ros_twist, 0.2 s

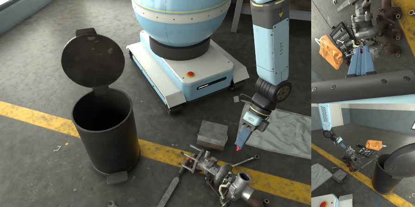R 790 -215 312, 17 -51 -84, -29 79 -54, 3. Camera 1125 -670 1038, -65 26 -72, 42 90 -5

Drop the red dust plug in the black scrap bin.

twist: {linear: {x: -0.132, y: -0.167, z: 0.088}, angular: {x: 0.33, y: 0.22, z: 0.41}}
gripper: {position: 0.006}
